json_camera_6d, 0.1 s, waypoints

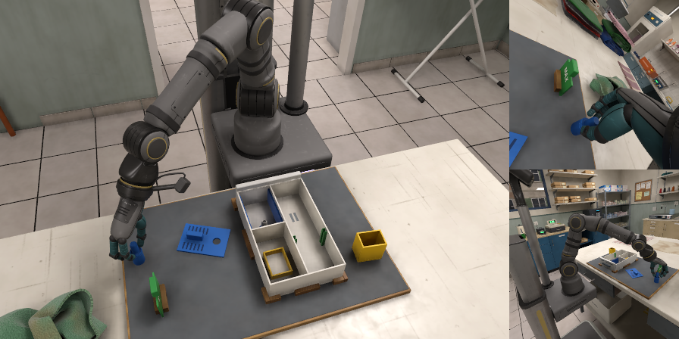R -232 153 782, -1 69 72, -47 63 -61, 19, tips 13 24 104, 18 55 105, 4 56 105. Base. Camera 1592, 1 -69 -72
{"arm": {"position": [-0.232, 0.153, 0.782], "rotation": [0.880, 0.347, -0.325, -0.475, 0.635, -0.610], "gripper": 0.019, "thumb": [0.013, 0.024, 0.104], "index": [0.018, 0.055, 0.105], "middle": [0.004, 0.056, 0.105]}, "base": [0.000, 0.000, 0.000]}

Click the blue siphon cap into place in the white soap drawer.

{"arm": {"position": [-0.232, 0.153, 0.781], "rotation": [0.887, 0.336, -0.316, -0.461, 0.642, -0.613], "gripper": 0.009, "thumb": [0.014, 0.029, 0.104], "index": [0.019, 0.051, 0.105], "middle": [0.004, 0.050, 0.104]}, "base": [-0.001, 0.000, -0.001]}
